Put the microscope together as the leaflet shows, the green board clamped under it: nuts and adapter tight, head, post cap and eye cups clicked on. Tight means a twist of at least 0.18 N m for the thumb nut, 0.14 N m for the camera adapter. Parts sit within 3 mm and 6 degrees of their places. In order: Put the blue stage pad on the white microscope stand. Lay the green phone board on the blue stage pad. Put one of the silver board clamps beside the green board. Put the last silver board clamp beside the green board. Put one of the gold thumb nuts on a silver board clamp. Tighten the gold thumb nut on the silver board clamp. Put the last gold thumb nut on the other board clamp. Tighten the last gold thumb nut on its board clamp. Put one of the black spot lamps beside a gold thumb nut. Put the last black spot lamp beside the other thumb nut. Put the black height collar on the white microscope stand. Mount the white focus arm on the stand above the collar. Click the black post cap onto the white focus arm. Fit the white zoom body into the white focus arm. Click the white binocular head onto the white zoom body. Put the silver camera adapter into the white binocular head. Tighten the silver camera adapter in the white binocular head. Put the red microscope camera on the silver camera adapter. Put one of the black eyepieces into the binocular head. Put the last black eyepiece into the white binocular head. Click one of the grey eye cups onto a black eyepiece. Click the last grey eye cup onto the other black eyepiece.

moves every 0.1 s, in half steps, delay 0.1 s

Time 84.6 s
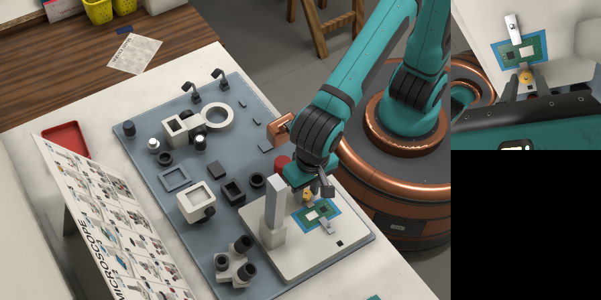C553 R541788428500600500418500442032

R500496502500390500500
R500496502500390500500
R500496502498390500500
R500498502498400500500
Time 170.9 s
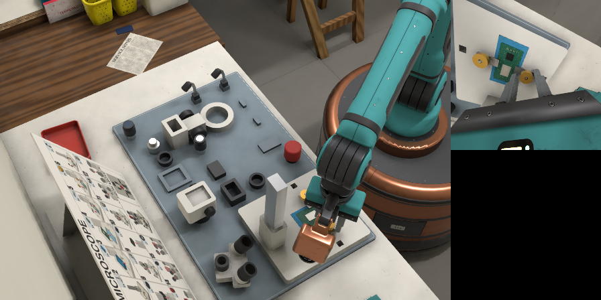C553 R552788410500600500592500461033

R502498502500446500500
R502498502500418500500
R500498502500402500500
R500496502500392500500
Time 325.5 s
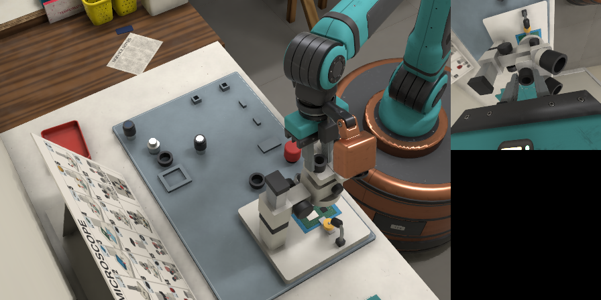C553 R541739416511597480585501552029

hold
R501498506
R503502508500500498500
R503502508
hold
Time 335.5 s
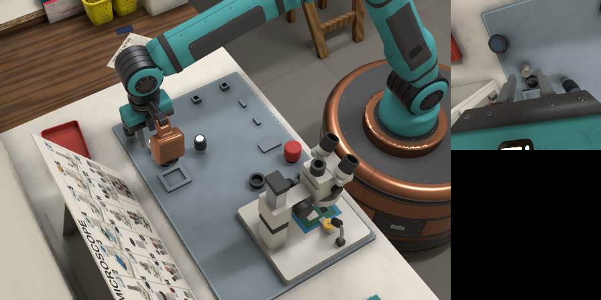C553 R452786466500600500585500552044

R502528504
R504524501
R504514501
hold
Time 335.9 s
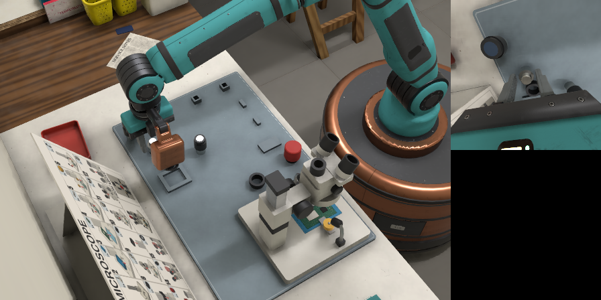C553 R452792467500600500586500551038

hold
hold
R500498500500500500461
hold
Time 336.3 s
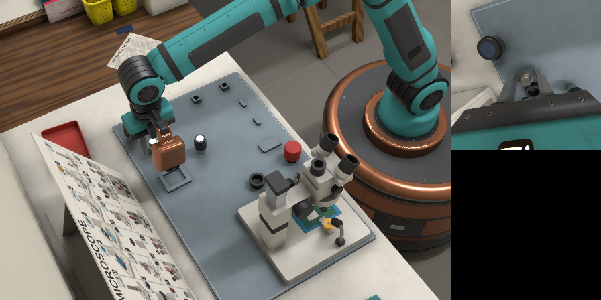C553 R452793467500600500586500551038

hold
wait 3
R502488500
R502480502
R502470502
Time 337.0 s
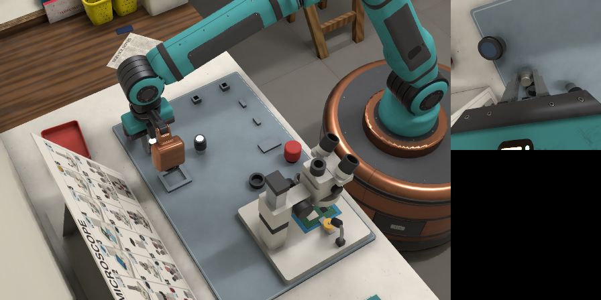C553 R452792467500600500586500551028

R504466501
R502458500
R502452498
R502438500
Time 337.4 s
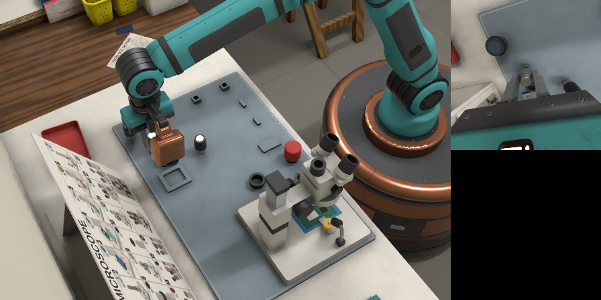C553 R452786467500600500586500551028

R506426499500498502500
R518416498500492502500
R533414492500486500500
R552416483500478500500
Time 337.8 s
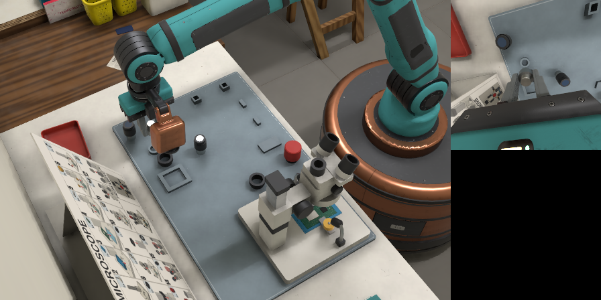C553 R454774466499600500584500554028

R568422477500472500500
R579424470500466500500
R583426467500466500500
R580428466502466498500
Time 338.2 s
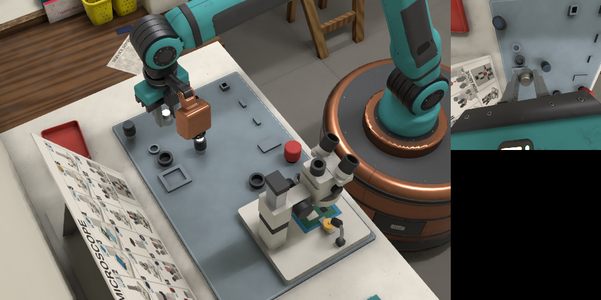C553 R465761462499600500574501567028

R578428466502466498500
R576428466500466498500
R578428466500466500500
R580426466500466500500
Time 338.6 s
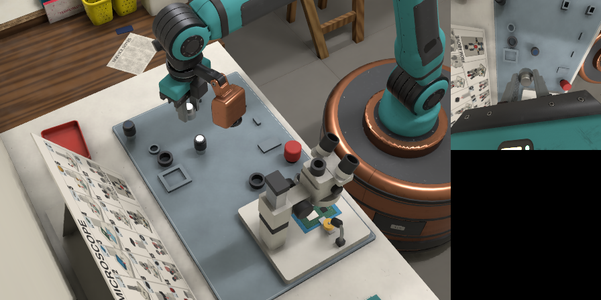C553 R479748456500600501558500581028

R582426461500464500500
R582428461500464498500
R582430459500464500500
R583436457500464500500
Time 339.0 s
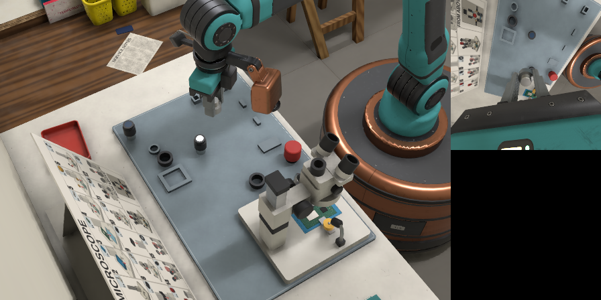C553 R493736450499600501539500592028

R587442455500462500500
R589454452498460498500
R588466450498458498500
R584478447498458500500
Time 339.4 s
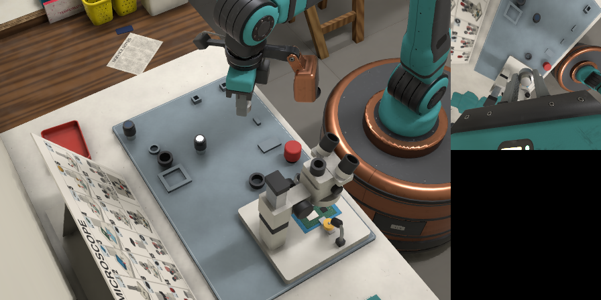C553 R508727441499600500517500599028

R580482445500458500500
R578488446500458500500
R574492446500458500500
R576494446498458500500
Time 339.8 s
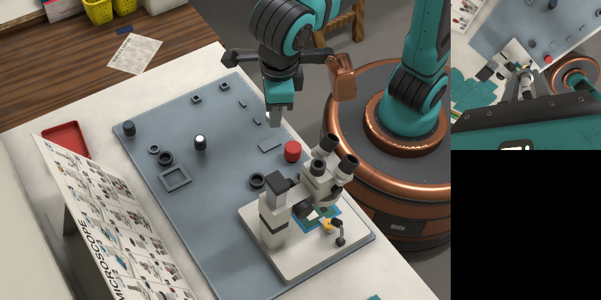C553 R522724432499600500491500600028

R576494446498458500500
R574492448500458500500
R571494453500462500500
R560506462500468500500
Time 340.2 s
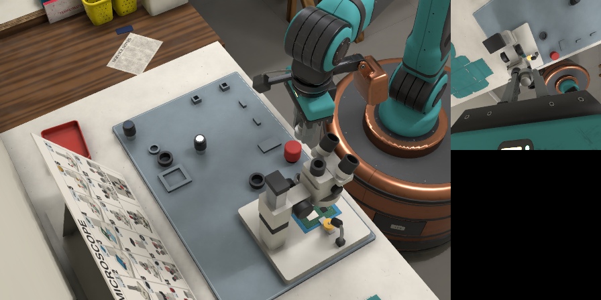C553 R535724422498600500465500594028

R545522470498476498500
R524532483
R511534493500494498500
R504532499500498500500
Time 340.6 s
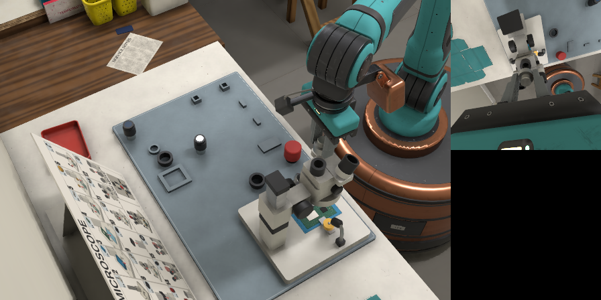C553 R542728416499600499453500588028

R502530502
R501528504
R501526504
R500516502
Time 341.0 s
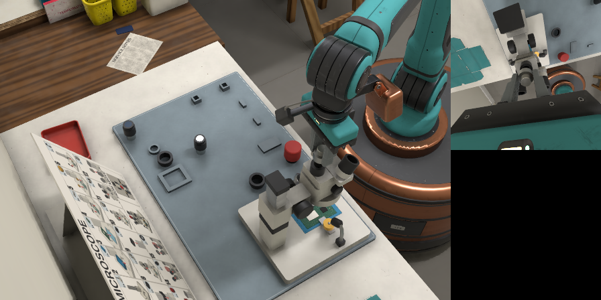C553 R542734416499600499453500588028

hold
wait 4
R499496504
R499496506
hold
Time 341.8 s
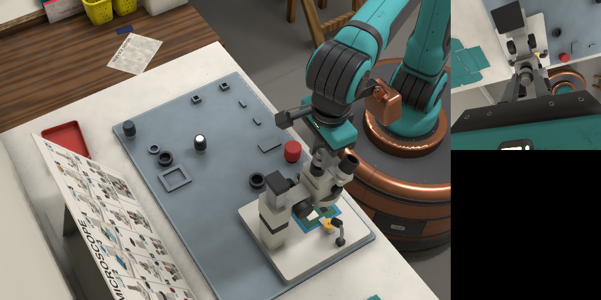C553 R542735416499600499453500588028

hold
hold
R502502502
R502504502
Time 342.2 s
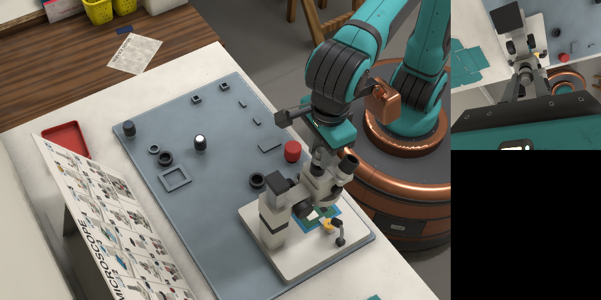C553 R542735417499600499453500588028

R502506502
R500504502
R500502502
hold
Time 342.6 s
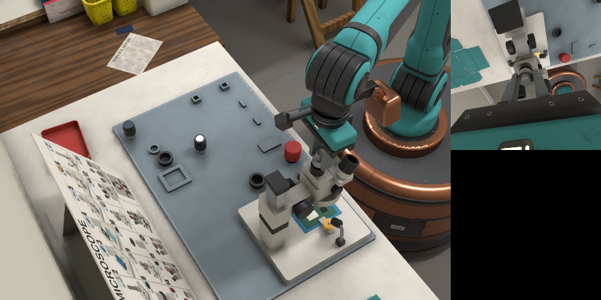C553 R542737416499600499453500588028

hold
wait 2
R501500504
R501502504
hold
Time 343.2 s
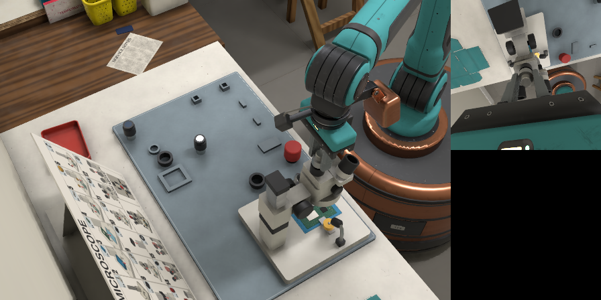C553 R542737416499600499453500588028

hold
hold
R500498502
R500500502
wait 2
R501500504498530500500
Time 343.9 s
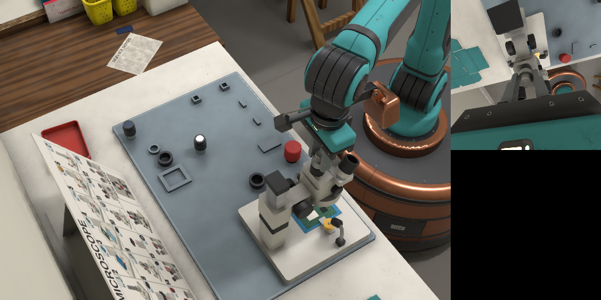C553 R542738416499600499453500588028

R501500504498562500500
R501500504498596500500
R502500504498612500500
R502500504498622498500
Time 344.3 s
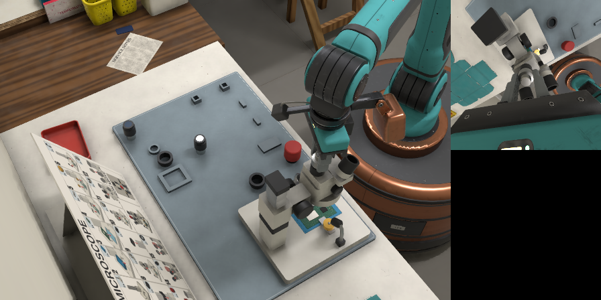C553 R542738416499600499489500599028

R502500504498626498500
R502500504498626498500
R502500504498626500500
R502500504500626498500
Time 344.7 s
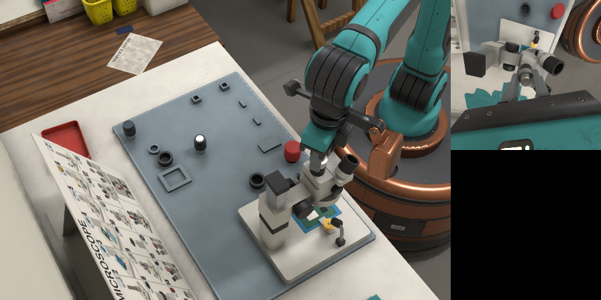C553 R542738417499600499560501580028

R502500504500628498500
R501500504498628498500
R501500504498626500500
R501500504500626500500
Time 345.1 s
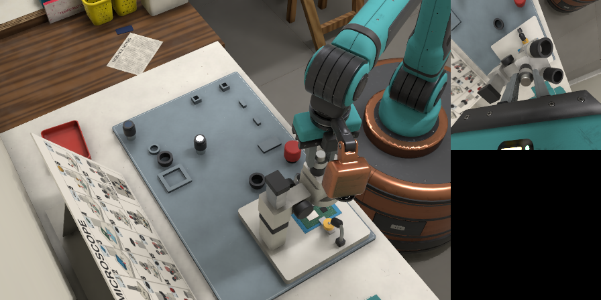C553 R542738417499600500599501515028

R501500504500626498500
R502500504500626498500
R502502504500622500500
R502500504500606500500
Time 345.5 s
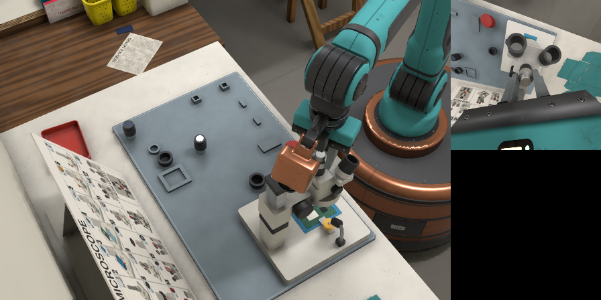C553 R542738417499600500582500443028

R502500504500582500500
R501500504500548500500
R501500504500522500500
hold
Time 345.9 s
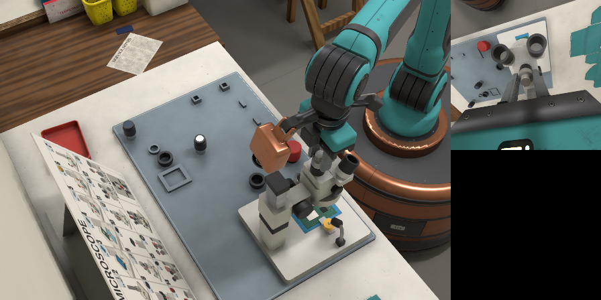C553 R542738417499600499549500413028

hold
hold
R502500504500528500500
R502500504500558498500
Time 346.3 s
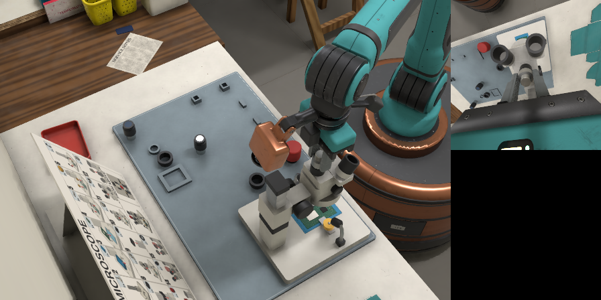C553 R542738417499600499547500412028

R502500504500590498500
R502500504500604498500
R502500504500614498500
R502502502500616498500
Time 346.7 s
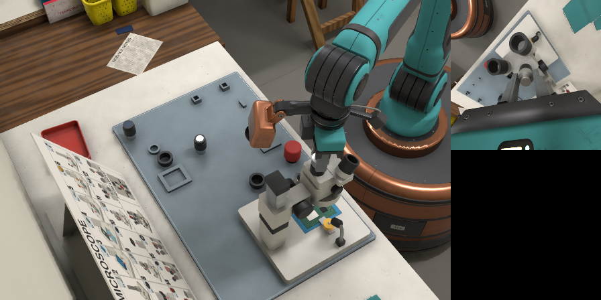C553 R542738417499600499497499400028

R502500502500618498500
R502500502500616498500
R502500504500616498500
R501500504500616498500
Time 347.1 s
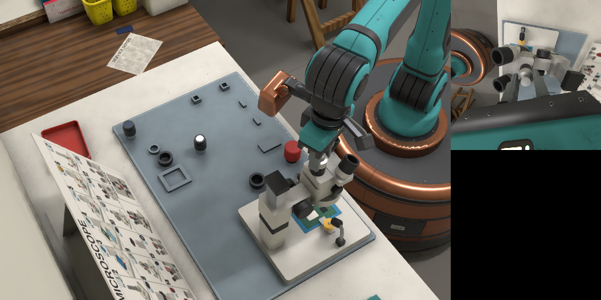C553 R542738417499600499433499426028

R502500504498618498500
R502500504500614498500
R502500502500598498500
R500500502500574498500
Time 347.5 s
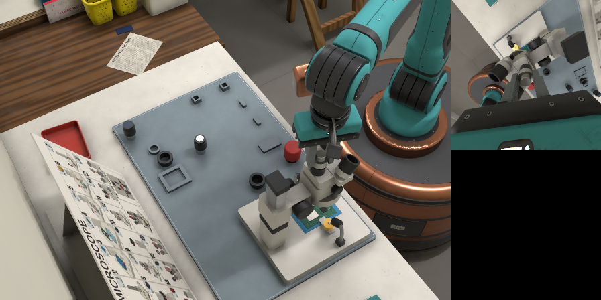C553 R542738417499600499401499487028

R500500502500544498500
hold
R500500502500506500500
hold
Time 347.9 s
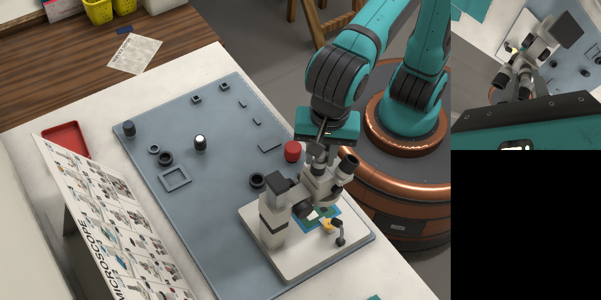C553 R542738417499600499401499513028

hold
R500500502500500500514
R500500502500500500509
hold
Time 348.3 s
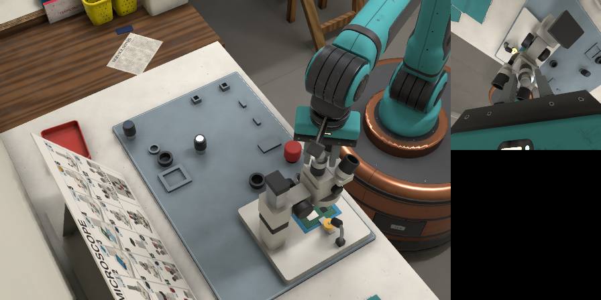C553 R542738417499600499401499514042

hold
R502496504500494500500
R501496504500470500500
R500496502500440500500
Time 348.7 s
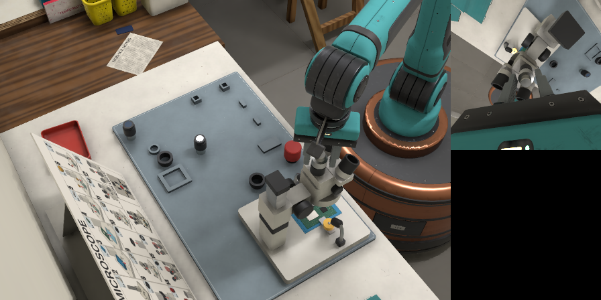C553 R542738417499600499401499512037

R500498502500410500500
R502498502500390500500
R502498504500380500500
R501498504500378502500
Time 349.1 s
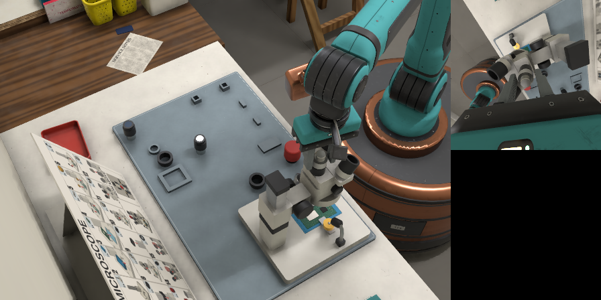C553 R542738417500600499409499459037

R501498504500378502500
R500498502500378502500
R500498502500376502500
R500498502500376502500
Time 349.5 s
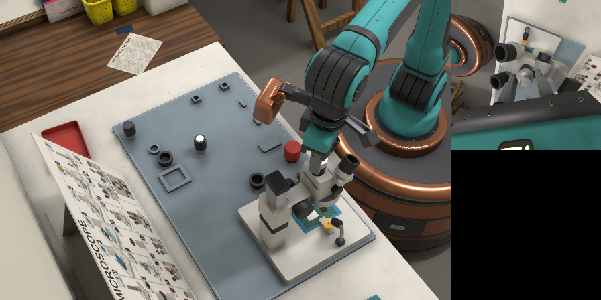C553 R542738417500600499462499408037

R501498504500378502500
R501498506500378500500
R501496506500378500500
R501496504500378500500
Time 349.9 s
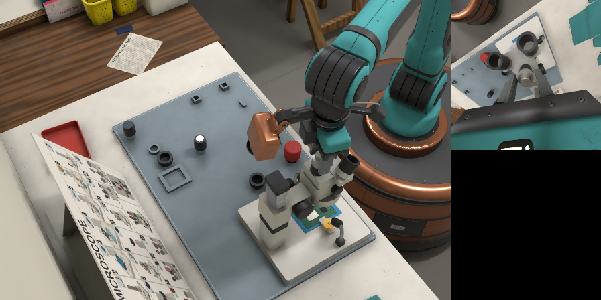C553 R542739417500600500535500406037

R502496502500378502500
R502498502500378502500
R500498502500376500500
R500498502500376500500
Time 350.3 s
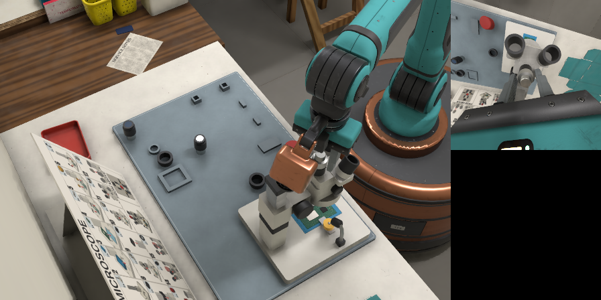C553 R542738417499600500590501456037

R501496504502378500500
R501496504500378502500
R501496504500378500500
R499498504500378500500
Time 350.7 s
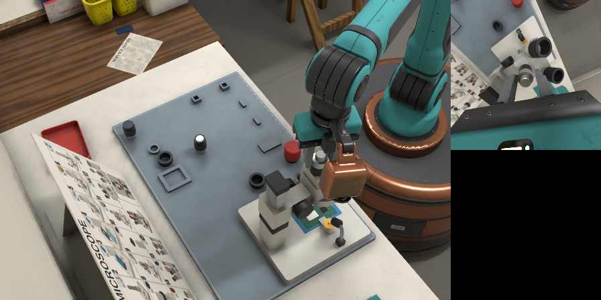C553 R542738417499600500596501529037

R500498502502378500500
R500498502502378502500
R502496502502376502500
R501496504502376500500
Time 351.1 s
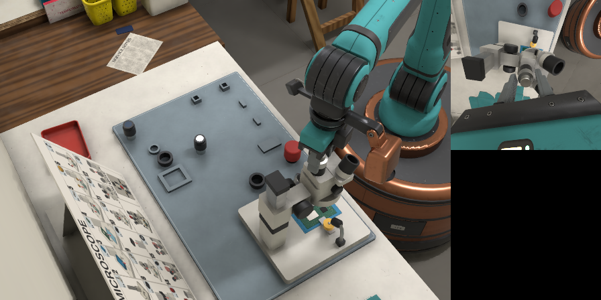C553 R542738417498600500550501586037

R501496504502378500500
R500498502502382500500
R500498502500398500500
R500496502500422500500
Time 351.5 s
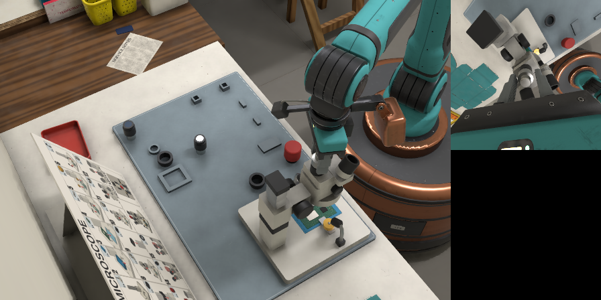C553 R542738417499600499479500598037

R500496502500454500500
hold
hold
hold
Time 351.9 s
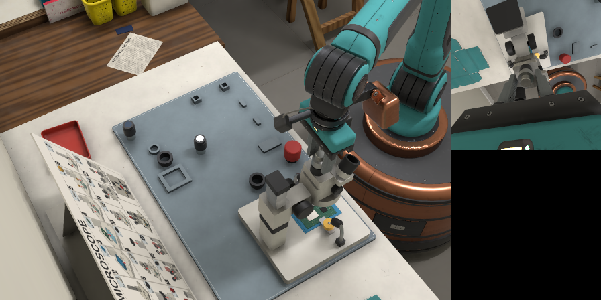C553 R542738417499600499452500588037

hold
R501498504500500500462
hold
hold
hold
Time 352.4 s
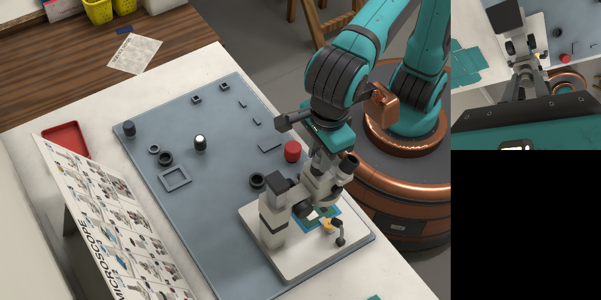C553 R542738417499600499452500588028

R501498504500516500500
R501498504500544500500
R501498504500576500500
R501498504500600500500
R501498504500614500500
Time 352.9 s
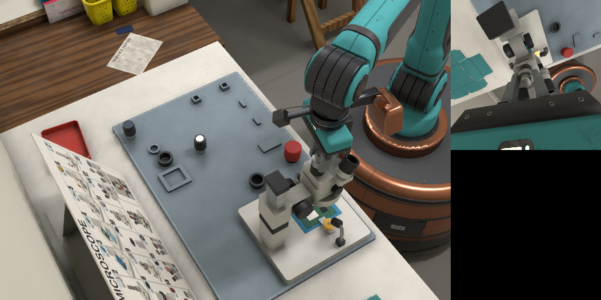C553 R542738417499600499473500596028

R502496504498618500500
R502496504500620500500
R502498504500620498500
R500498502498620498500
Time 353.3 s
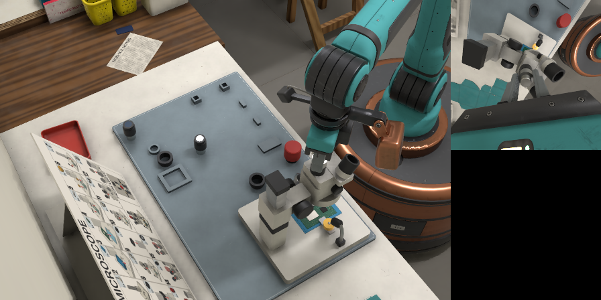C553 R542738417499600500541501591028

R502498502498620498500
R502496502498620498500
R500496502498622498500
R500496502498622498500
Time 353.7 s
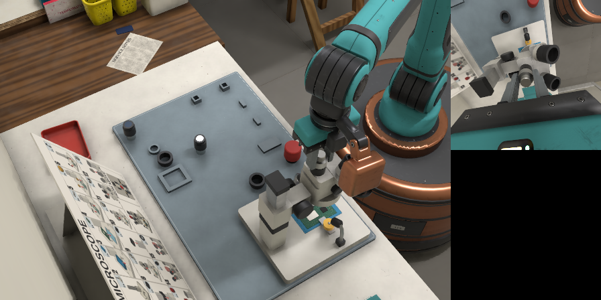C553 R542738417499600500592501540028

R500496500498622498500
R500496502498620498500
R500496502498620498500
R500496502498620498500
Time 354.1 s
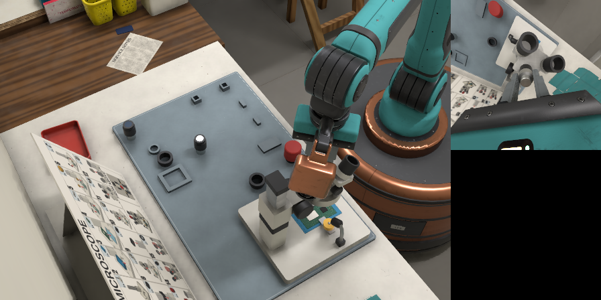C553 R542738417499600500594501467028

R501496504500620498500
R501494504500620498500
R501496504498620500500
R501496504498610500500
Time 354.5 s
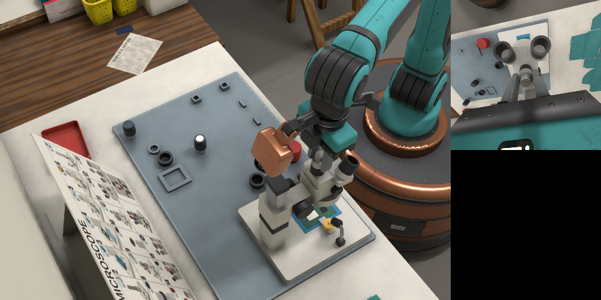C553 R542738417500600500548500412028

R502496504500590500500
R502496502500562500500
R502494502500532500500
hold
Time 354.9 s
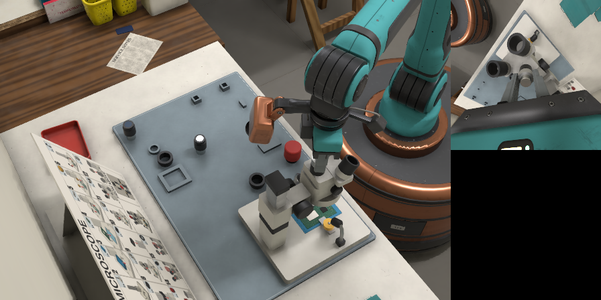C553 R542738417499600499491499400028

hold
hold
R500498502
R501500504
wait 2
R500500502500544500500
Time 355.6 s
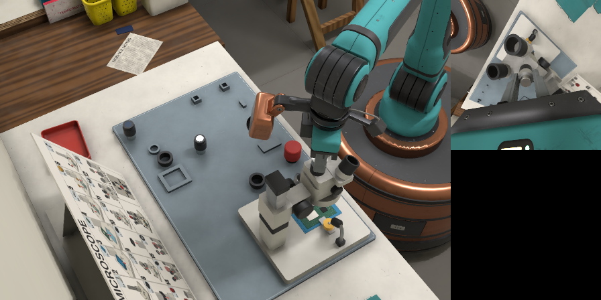C553 R542738417499600499487499401028

R500500502500582500500
R500500502500580500500
R500500502500544500500
hold
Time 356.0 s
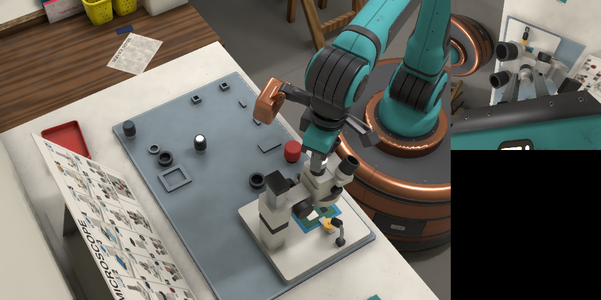C553 R542738417499600499451499413028

hold
hold
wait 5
R501500504500544500500
R501500504498582500500
